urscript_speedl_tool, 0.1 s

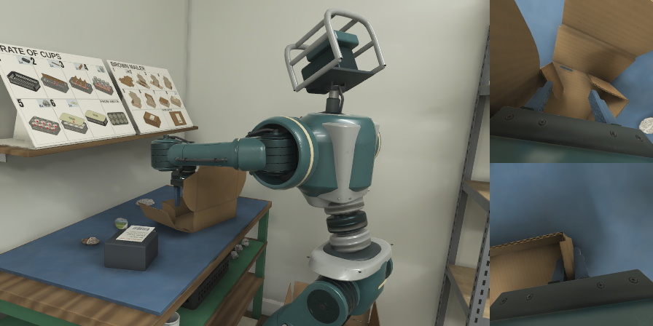R -117 478 1478, -28 94 22, 60 -2 80, 10. L -194 418 1254, 1 100 0, -87 1 49, 69. Base. Camera 518, 1 19 98, 100 -6 0

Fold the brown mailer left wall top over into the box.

speedl(in_tool([0.000, 0.004, 0.002, -0.26, -0.06, -0.10]), a=5) # right
rq_move(214) # right
speedl(in_tool([0.000, 0.000, 0.000, 0.00, 0.00, 0.00]), a=5) # left
rq_move(95) # left
set_base([0.000, 0.000, 0.00])
